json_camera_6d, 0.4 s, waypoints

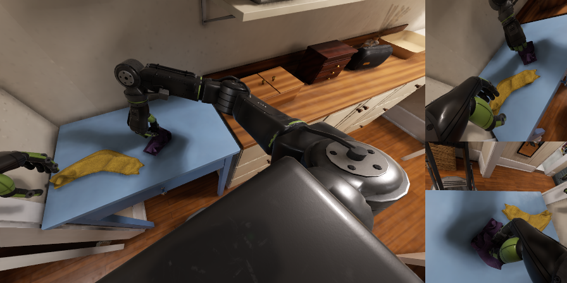R -226 -43 563, 13 23 96, -36 91 -17, 3, tips 15 36 125, 21 55 126, 3 53 126, -13 47 122, -28 49 109. L -428 98 359, -1 55 84, -1 84 -55, 41, tips 15 -19 124, 21 -75 125, 4 -74 125, -13 -75 122, -28 -77 109. Base. Camera 640, 0 -54 -84
{"right": {"position": [-0.226, -0.043, 0.563], "rotation": [0.923, 0.329, -0.200, -0.364, 0.915, -0.173], "gripper": 0.003, "thumb": [0.015, 0.036, 0.125], "index": [0.021, 0.055, 0.126], "middle": [0.003, 0.053, 0.126], "ring": [-0.013, 0.047, 0.122], "little": [-0.028, 0.049, 0.109]}, "left": {"position": [-0.428, 0.098, 0.359], "rotation": [1.000, 0.013, 0.000, -0.011, 0.837, -0.548], "gripper": 0.041, "thumb": [0.015, -0.019, 0.124], "index": [0.021, -0.075, 0.125], "middle": [0.004, -0.074, 0.125], "ring": [-0.013, -0.075, 0.122], "little": [-0.028, -0.077, 0.109]}, "base": [0.000, 0.000, 0.000]}

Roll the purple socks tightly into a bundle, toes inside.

{"right": {"position": [-0.235, 0.005, 0.566], "rotation": [0.976, 0.188, -0.113, -0.180, 0.980, 0.084], "gripper": 0.000, "thumb": [0.016, 0.053, 0.120], "index": [0.020, 0.047, 0.123], "middle": [0.004, 0.048, 0.124], "ring": [-0.013, 0.047, 0.122], "little": [-0.028, 0.049, 0.109]}, "left": {"position": [-0.428, 0.098, 0.359], "rotation": [1.000, 0.014, 0.000, -0.011, 0.837, -0.547], "gripper": 0.041, "thumb": [0.015, -0.018, 0.124], "index": [0.021, -0.075, 0.125], "middle": [0.005, -0.074, 0.125], "ring": [-0.013, -0.075, 0.122], "little": [-0.028, -0.077, 0.109]}, "base": [0.000, 0.000, 0.000]}
